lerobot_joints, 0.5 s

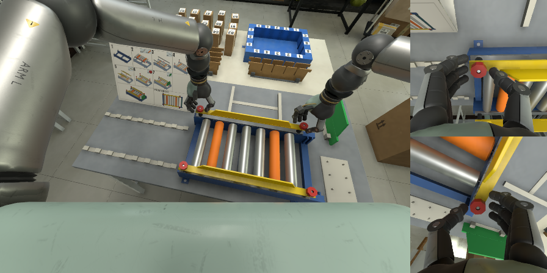R joints 103 64 -115 101 -76 3 110, 494 -407 132, 0 0 -100, 96 29 0, 39, tips 0 -30 145, 23 28 147, 0 27 147, -23 27 146. L joints 106 3 -126 78 -58 23 -121, 583 22 130, -1 0 -100, -29 -96 0, 39, tips 0 29 144, 23 -27 147, 0 -28 147, -23 -27 147. Torso joints 749. Base. Head 0 60. Camera 123 -1 679, 50 0 -87, 0 -100 0
{"right_j1.pos": 103.1, "right_j2.pos": 63.7, "right_j3.pos": -115.0, "right_j4.pos": 101.0, "right_j5.pos": -76.0, "right_j6.pos": 2.8, "right_j7.pos": 109.8, "right_grip.pos": 31, "right_thumb_x.pos": 0.0, "right_thumb_y.pos": -29.6, "right_thumb_z.pos": 145.1, "right_index_x.pos": 23.0, "right_index_y.pos": 27.5, "right_index_z.pos": 146.5, "right_middle_x.pos": 0.0, "right_middle_y.pos": 27.4, "right_middle_z.pos": 146.9, "right_ring_x.pos": -23.0, "right_ring_y.pos": 27.1, "right_ring_z.pos": 146.4, "left_j1.pos": 105.7, "left_j2.pos": 3.0, "left_j3.pos": -125.8, "left_j4.pos": 77.6, "left_j5.pos": -58.4, "left_j6.pos": 22.6, "left_j7.pos": -121.1, "left_grip.pos": 31, "left_thumb_x.pos": 0.0, "left_thumb_y.pos": 29.3, "left_thumb_z.pos": 144.4, "left_index_x.pos": 23.0, "left_index_y.pos": -27.1, "left_index_z.pos": 146.7, "left_middle_x.pos": 0.0, "left_middle_y.pos": -27.6, "left_middle_z.pos": 146.8, "left_ring_x.pos": -23.0, "left_ring_y.pos": -26.8, "left_ring_z.pos": 146.6, "t1.pos": 749.4, "forward.pos": 0.0, "left.pos": 0.0, "turn_left.pos": 0.0, "pan.pos": 0.1, "tilt.pos": 60.0}

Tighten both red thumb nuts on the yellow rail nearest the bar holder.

{"right_j1.pos": 107.2, "right_j2.pos": 62.9, "right_j3.pos": -120.9, "right_j4.pos": 101.3, "right_j5.pos": -73.7, "right_j6.pos": 4.5, "right_j7.pos": 45.2, "right_grip.pos": 32, "right_thumb_x.pos": 0.0, "right_thumb_y.pos": -29.6, "right_thumb_z.pos": 145.1, "right_index_x.pos": 23.0, "right_index_y.pos": 27.7, "right_index_z.pos": 146.5, "right_middle_x.pos": 0.0, "right_middle_y.pos": 28.2, "right_middle_z.pos": 146.8, "right_ring_x.pos": -23.0, "right_ring_y.pos": 26.8, "right_ring_z.pos": 146.5, "left_j1.pos": 99.2, "left_j2.pos": 5.8, "left_j3.pos": -114.3, "left_j4.pos": 74.6, "left_j5.pos": -69.6, "left_j6.pos": 15.1, "left_j7.pos": -61.5, "left_grip.pos": 31, "left_thumb_x.pos": 0.0, "left_thumb_y.pos": 29.4, "left_thumb_z.pos": 144.4, "left_index_x.pos": 23.0, "left_index_y.pos": -27.0, "left_index_z.pos": 146.9, "left_middle_x.pos": 0.0, "left_middle_y.pos": -27.6, "left_middle_z.pos": 146.8, "left_ring_x.pos": -23.0, "left_ring_y.pos": -27.1, "left_ring_z.pos": 146.7, "t1.pos": 749.2, "forward.pos": -0.1, "left.pos": 0.0, "turn_left.pos": 0.0, "pan.pos": 0.1, "tilt.pos": 60.0}
